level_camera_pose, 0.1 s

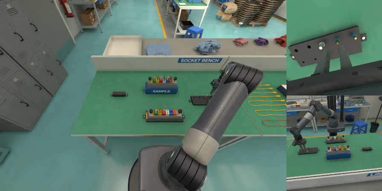R 533 630 525, -1 100 -1, 100 1 0, 22. Base. Head 0 52. Camera 713, 0 78 62, 100 0 0
R633658381499600499600501500022 B500500500 E500500

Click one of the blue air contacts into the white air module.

R636660383500600499600500500022
